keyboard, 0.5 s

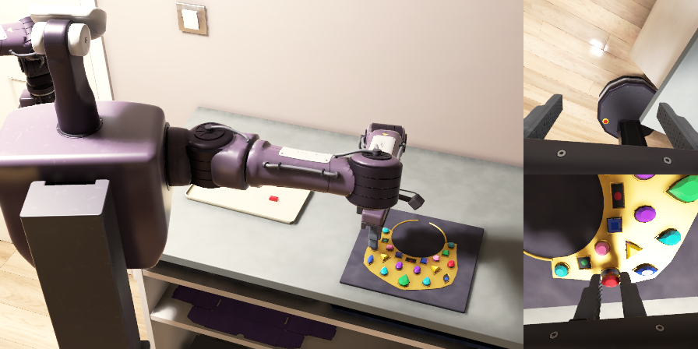R 221 1281 1343, 0 100 0, -35 0 -94, 20. L -542 1120 1567, 0 100 0, 100 0 0, 110. Base. Camera 1320, -2 63 78, 100 3 0

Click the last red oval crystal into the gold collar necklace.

R> f9 w1 x20
